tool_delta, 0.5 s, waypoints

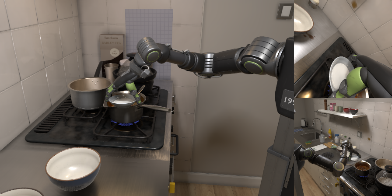R -80 358 839, 12 99 12, -97 9 21, 83, tips 18 -1 114, 25 117 99, 7 117 105, -11 117 100, -30 99 89. Camera 513, 0 38 92, 100 0 0

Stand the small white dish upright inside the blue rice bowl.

R449548503498499490500t500506501i500496502m500500500r500500500l500500500
